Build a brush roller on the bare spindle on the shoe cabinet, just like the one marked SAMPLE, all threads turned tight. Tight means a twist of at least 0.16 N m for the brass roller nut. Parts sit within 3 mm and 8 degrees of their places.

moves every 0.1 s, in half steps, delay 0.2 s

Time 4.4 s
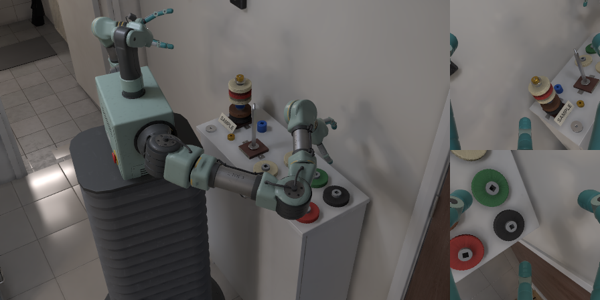C539 R570773585540583539590474464120t500432647i559534647m441534647e534742494 L440721683599507489489499401142t500582647i571459647m429459647e393784699

R524588489452518500500e522478580 L498498496
R519590491453516498500e521468587
R515588492455516499500e519462593
R512578492457514499500e513472590
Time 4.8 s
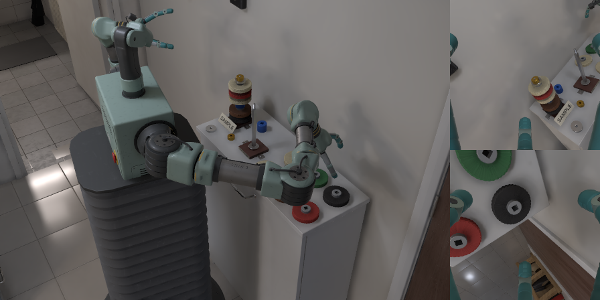C539 R575788582542590511586464464120t500432647i559534647m441534647e537740505 L440721683599507489489499401142t500582647i571459647m429459647e393784699

R508564494466514499500e508480583
R504542496477508498500e504490558
hold
hold
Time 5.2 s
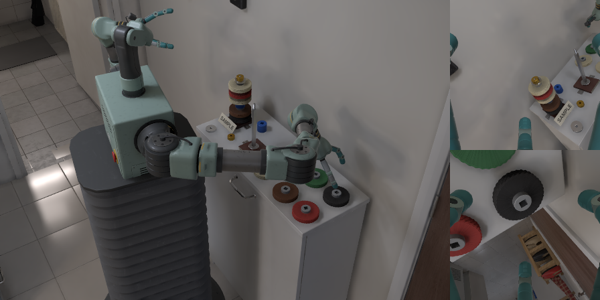C539 R577800581543590488583456466120t500432647i559534647m441534647e540735520 L440721683599507489489499401142t500582647i571459647m429459647e393784699

hold
hold
hold
hold
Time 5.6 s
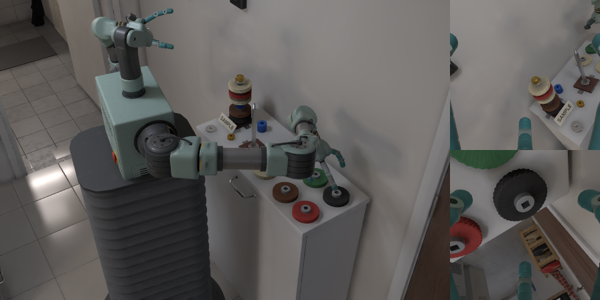C539 R578803581543589483582454467120t500432647i559534647m441534647e540734523 L440721683599507489489499401142t500582647i571459647m429459647e393784699

hold
R498498496
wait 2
Rt500519501i499499500m501499500
Rt500526502
Rt500522502
Rt500529495
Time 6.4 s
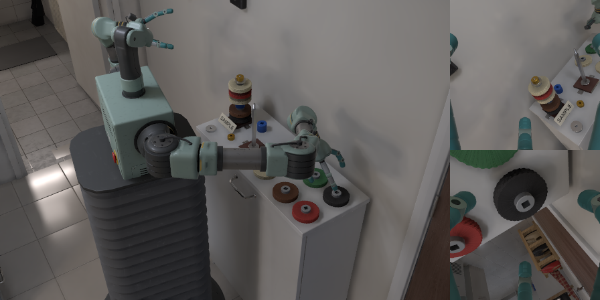C539 R578803581543589483582454467114t500441648i559534647m441534647e540734523 L440721683599507489489499401142t500582647i571459647m429459647e393784699

Rt500530490
Rt500530488
Rt500526484
Rt500521487
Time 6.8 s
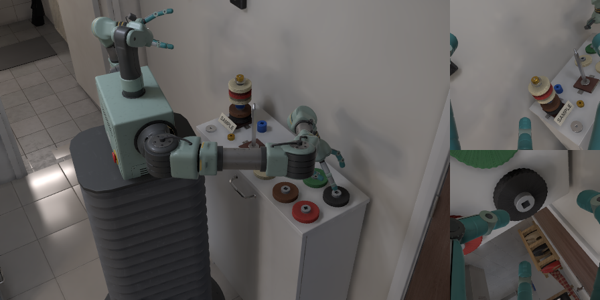C539 R578803581543589483582454467092t500473644i558534647m442534647e540734523 L440721683599507489489499401142t500582647i571459647m429459647e393784699

Rt500517489
Rt500514493
Rt500513493
Rt500513493
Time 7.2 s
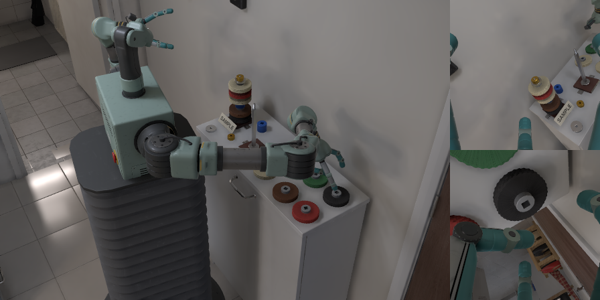C539 R578803581543589483582454467075t500502628i558534647m442534647e540734523 L440721683599507489489499401142t500582647i571459647m429459647e393784699

Rt500512491
Rt500512489
Rt500511488
Rt500507487
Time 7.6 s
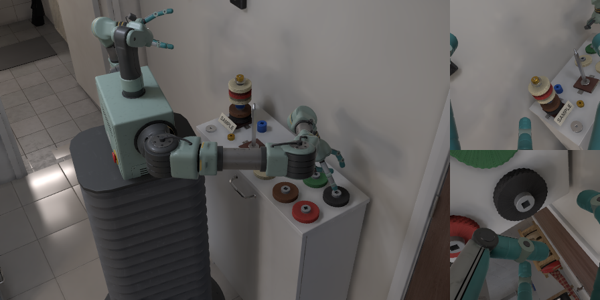C539 R578803581543589483582454467087t500520617i558534647m442534647e540734523 L440721683599507489489499401142t500582647i571459647m429459647e393784699

R498496496t500503492
Rt500500496
Rt500499497
Rt500499497
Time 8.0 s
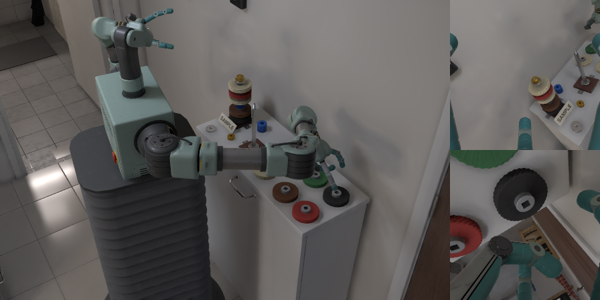C539 R578803581543589483582454467093t500528604i558534647m442534647e540734523 L440721683599507489489499401142t500582647i571459647m429459647e393784699

Rt500499496
Rt500500497
Rt500500498
R498508496
R500526494e501510511
R501552493499502501500t500500501e499520513
R503574494e498532517
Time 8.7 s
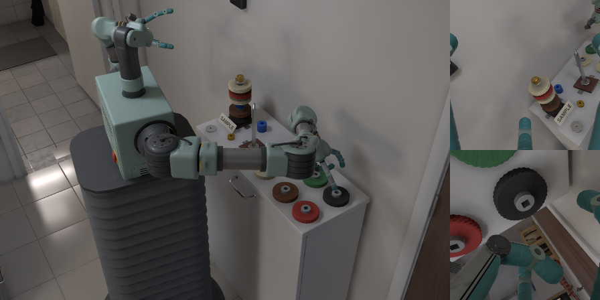C539 R578803580543589483582454467092t500528599i558534647m442534647e540734523 L440721683599507489489499401142t500582647i571459647m429459647e393784699

R503582494t500500502e497540516
R501578496t500500501e497536516
R498562496t500500498
R497548497t500499497
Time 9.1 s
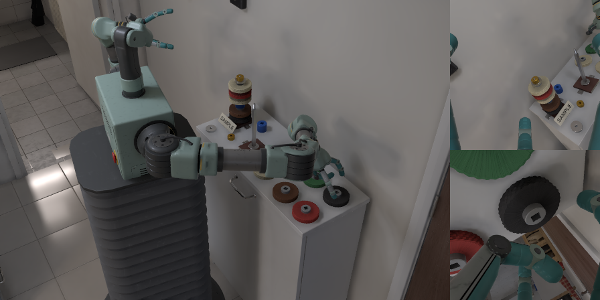C539 R578814580542589482582454467092t500527600i558534647m442534647e540738525 L440721683599507489489499401142t500582647i571459647m429459647e393784699

R497530497
hold
R499504499
hold
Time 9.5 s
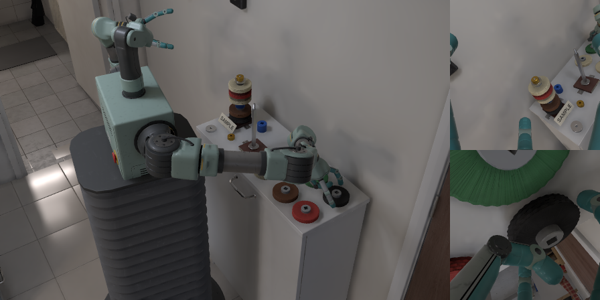C539 R578823580542589482582454467092t500527598i558534647m442534647e539743527 L440721683599507489489499401142t500582647i571459647m429459647e393784699

hold
Rt500501501
Ri492495500m508495500
Rt500501502i488493501m512493501
Ri489494500m511494500
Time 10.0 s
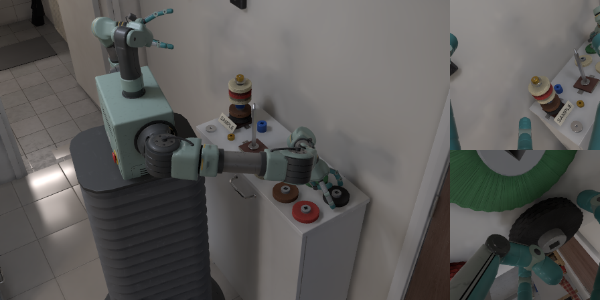C539 R578824580542589482582454467092t500527598i558534647m442534647e539743527 L440721683599507489489499401142t500582647i571459647m429459647e393784699

Rt500500502i493496500m508496500
Rt500500501i489495499m511495499
Rt500499498i486494499m515494499
Ri482494499m518494499
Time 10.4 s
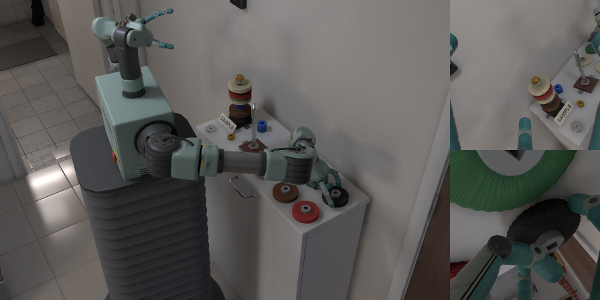C539 R578824580542589482582454467080t500528600i551528647m449528647e539743527 L440721683599507489489499401142t500582647i571459647m429459647e393784699

Ri480496499m520496499
Rt500500499i479498499m521498499
Ri477500498m522500498
hold
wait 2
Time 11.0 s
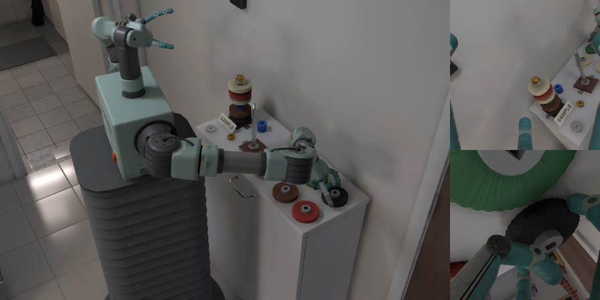C539 R578824580542589482582454467077t500527598i550527646m451526646e539743527 L440721683599507489489499401142t500582647i571459647m429459647e393784699

R494470500503488500500
R489442503503476500500
R482410511503464500500
R475396515500458500500
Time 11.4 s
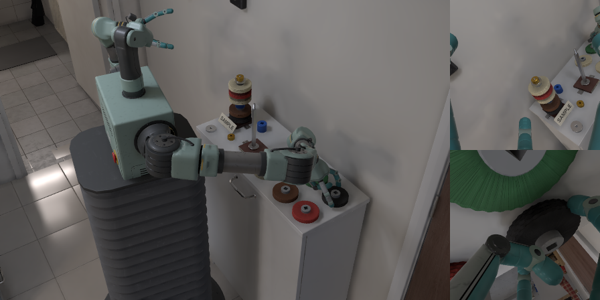C539 R578823580542589483583454468078t500527598i550528646m450527646e539743527 L440721683599507489489499401142t500582647i571459647m429459647e393784699

R466390523500454500500
R459390530500454500500
R448392539500454500500
R440394548500454500500
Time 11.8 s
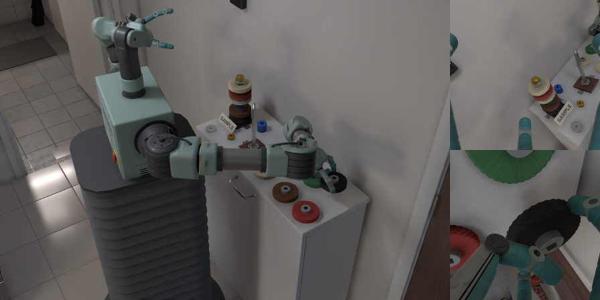C539 R575808583545589493588454486078t500527598i550528646m450527646e540732521 L440721683599507489489499401142t500582647i571459647m429459647e393784699

R429400557500454500500
R423408565500456500500
R416418572500460500500e495454538
R412426577499464501500
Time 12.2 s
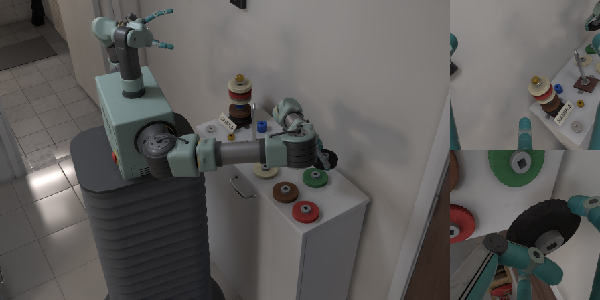C539 R565791591546589506588454510078t500527598i550528646m450527646e539720520 L440721683599507489489499401142t500582647i571459647m429459647e393784699

R408436581500466500500
R406444583500468500500
R404450583500466500500
R402454584501464501500
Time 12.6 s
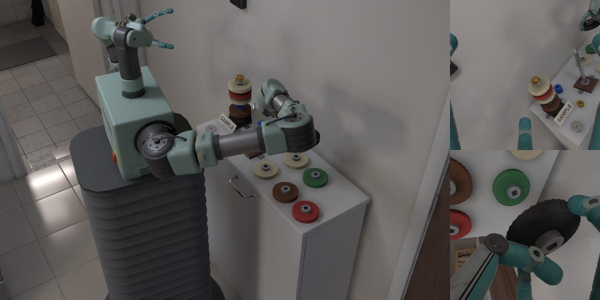C539 R551778604543589515584454530078t500527598i550528646m450527646e538712527 L440721683599507489489499401142t500582647i571459647m429459647e393784699

R405458581501460501500
R409462580501458501500
R417468571500454500500
R428474562500452500500
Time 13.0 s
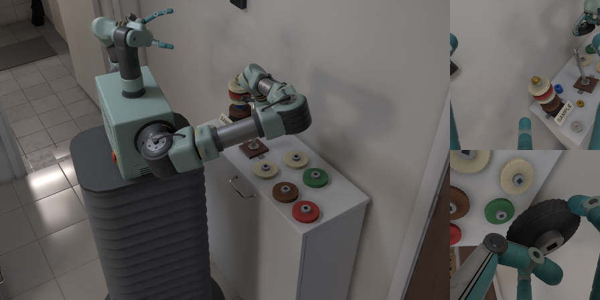C539 R535771619539589524576454546078t500527598i550529646m450527646e535706539 L440721683599507489489499401142t500582647i571459647m429459647e393784699

R440482551500452500500e495508533
R450488544501452501500
R459496533501452501500
R467500527501454501500
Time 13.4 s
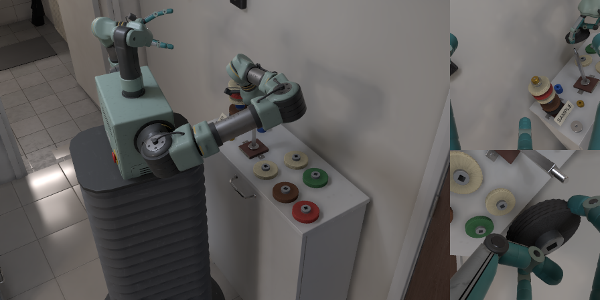C539 R522766630532589533561455565078t500527598i550529646m450527646e533703548 L440721683599507489489499401142t500582647i571459647m429459647e393784699

R474502520501456499500
R481502515501462499500
R488502508503474500500
hold
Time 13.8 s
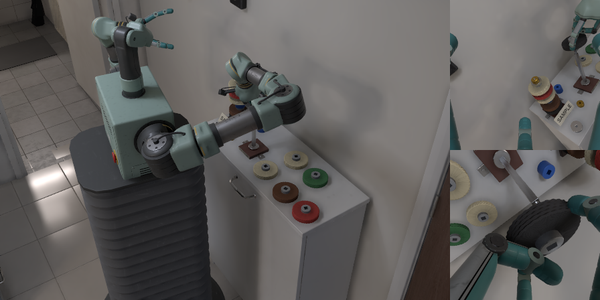C539 R516766636521589540542455579078t500527598i550529646m450527646e533706549 L440721683599507489489499401142t500582647i571459647m429459647e393784700

hold
hold
hold
R499502499500498500500
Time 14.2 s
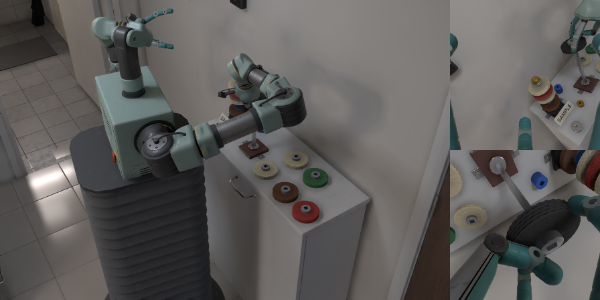C539 R515767638516589543533454583078t500527598i550529646m450527646e534708549 L440721683599507489489499401142t500582647i571459647m429459647e393784699

R499506499499496499500
R499510499
R500512497
R500512497
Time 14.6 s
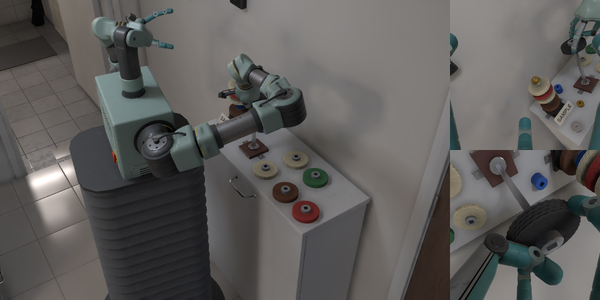C539 R515768638516589543531454583078t500527598i550529646m450527646e534708549 L440721683599507489489499401142t500582647i571459647m429459647e393784699

R498512496
R498512496
R498512496
R497512497
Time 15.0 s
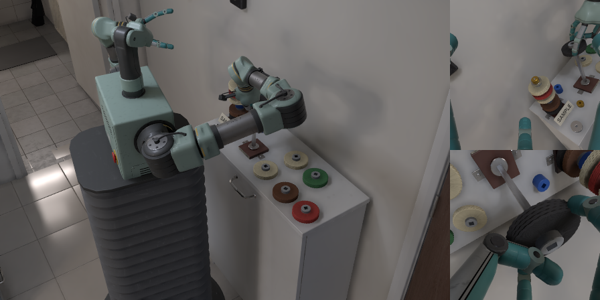C539 R515770638516589543531454583078t500527598i550529646m450527646e534710549 L440721683599507489489499401142t500582647i571459647m429459647e393784699

R499510499
R499510499
R500510497
R498512496
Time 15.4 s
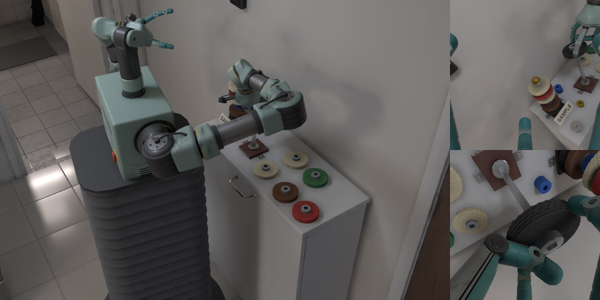C539 R515772638516589543531454583078t500527598i550529646m450527646e535711549 L440721683599507489489499401142t500582647i571459647m429459647e393784699

R498512496
R498512496
R498512496
R497512497
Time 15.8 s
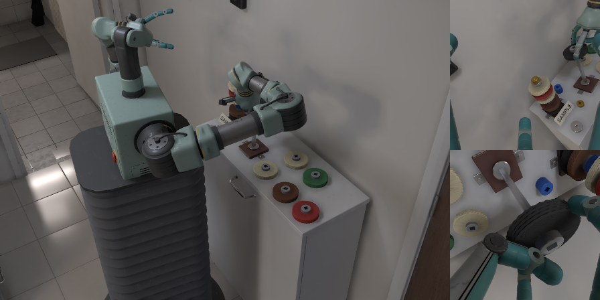C539 R515775638516589543531454583078t500527598i550529646m450527646e535713550 L440721683599507489489499401142t500582647i571459647m429459647e393784699

R499512499
R500508497
hold
hold
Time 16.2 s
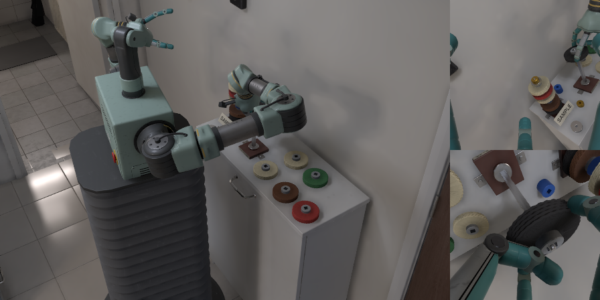C539 R515778638516589543531454583078t500527598i550529646m450527646e535714550 L440721683599507489489499401142t500582647i571459647m429459647e393784699

R500498497
hold
hold
R499520499
R499544499
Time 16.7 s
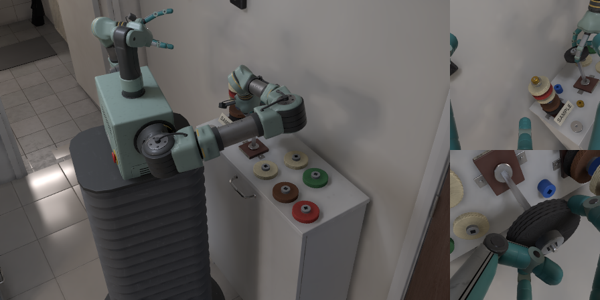C539 R515778638516589543531454583078t500527598i550529646m450527646e535715550 L440721683599507489489499401142t500582647i571459647m429459647e393784699

R497572497
R500588497
R498598496e503578511
R498602496
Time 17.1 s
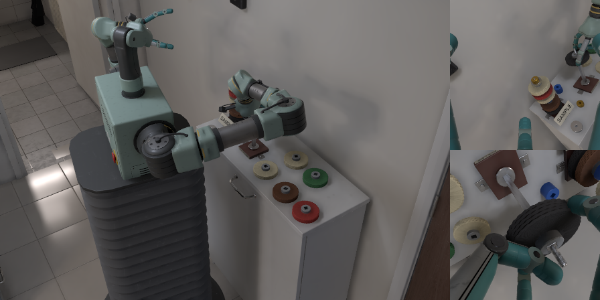C539 R515782638516589543531454583078t500527598i550529646m451527646e536718551 L440721683599507489489499401142t500582647i571459647m429459647e393784699

R497600497
R497600497
R497592497
R497582497
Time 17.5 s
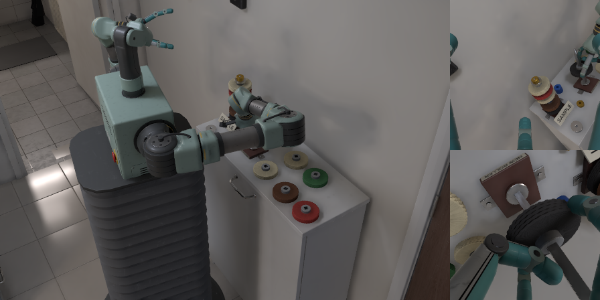C539 R515801638516589543531454583078t500527598i550529646m451527646e536731552 L440721683599507489489499401142t500582647i571459647m429459647e393784699

R497562497
R497542497
hold
R499506499
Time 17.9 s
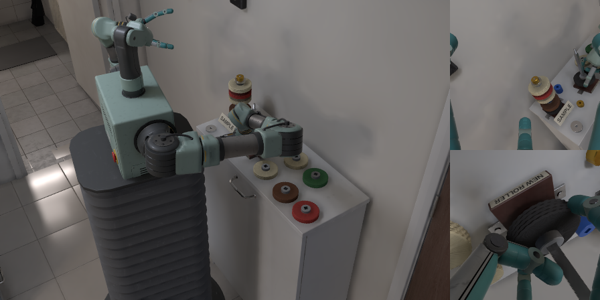C539 R514816638516589543531455583078t500527598i550529646m450527646e535741553 L440721683599507489489499401142t500582647i571459647m429459647e393784699

R500500497
hold
hold
hold
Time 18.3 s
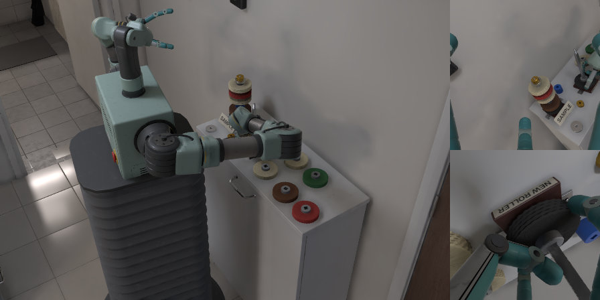C539 R514818638516589543531454583078t500527598i550529646m450527646e535743553 L440721683599507489489499401142t500582647i571459647m429459647e393784699

Rt500501505i510506500m490506500
Ri513507499m487507499
Ri515509497m485509497
Ri510505498m490505498
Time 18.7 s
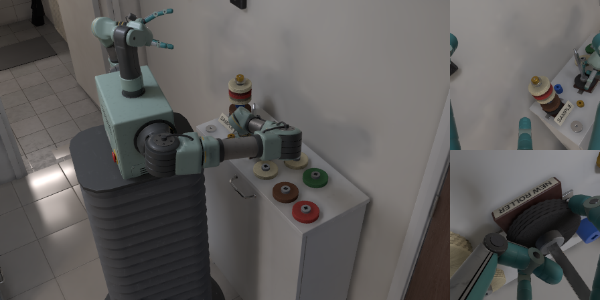C539 R515819638516589543531454583079t500527599i550529646m450528646e535744553 L440721683599507489489499401142t500582647i571459647m429459647e393784699

Ri500500501m500501500
Ri496497502m504498502
Rt500499497i494497502m505498502
hold
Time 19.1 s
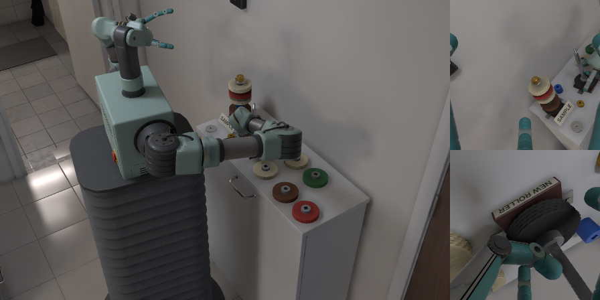C539 R515819638516589543531454583099t500528603i563536645m437535645e535744553 L440721683599507489489499401142t500582647i571459647m429459647e393784699

Rt500499497
Rt500500497m501500500
Rt500500498
Rt500500499
hold
Rt500500501
R497488489
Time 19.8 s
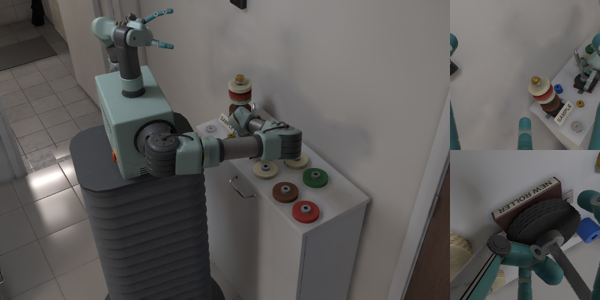C539 R515819638516589543531454583092t500527598i558534647m442534646e535744553 L440721683599507489489499401142t500582647i571459647m429459647e393784699

R494472473t500500502
R496454448500502500500t500501502
R499440421499504501500t500501502e521458435
R508438399e521456414 L498496496
R517442389499504501500t500499498e520460394
